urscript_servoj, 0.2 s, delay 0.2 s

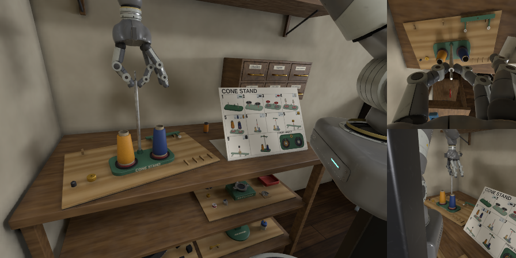R joints 5 37 -6 70 -22 88 105, 702 -101 1077, 0 0 -100, -78 -62 0, 6, tips 0 -16 175, 30 95 176, 0 13 177, -30 94 176. Torso joints 756. Base. Camera 347 447 1170, 24 -89 -38, -96 -28 5
servoj([0.0912, 0.6414, -0.1074, 1.2217, -0.3793, 1.5289, 1.8255])
rq_move(245)
set_thumb([0.000, -0.016, 0.175])
set_index([0.030, 0.095, 0.176])
set_middle([0.000, 0.013, 0.177])
set_ring([-0.030, 0.094, 0.176])
set_torso([0.756])
set_base([0.000, 0.000, 0.0000])

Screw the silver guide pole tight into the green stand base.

servoj([-0.0099, 0.6496, -0.2744, 1.2278, -0.2733, 1.5333, 2.4879])
rq_move(242)
set_thumb([0.000, -0.018, 0.176])
set_middle([0.000, 0.015, 0.177])
set_base([0.000, 0.000, -0.0004])
